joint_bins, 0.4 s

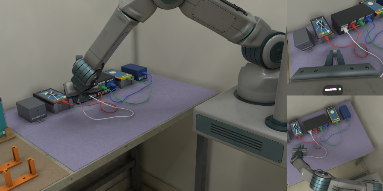R joints -64 54 -24 93 126 -32 119, 584 358 88, 68 -25 -68, -35 -94 0, 12. Torso joints 545. Camera -340 937 537, 65 -65 -38, -71 -70 -2

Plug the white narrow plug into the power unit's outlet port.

146 146 149 80 118 138 90 0 128
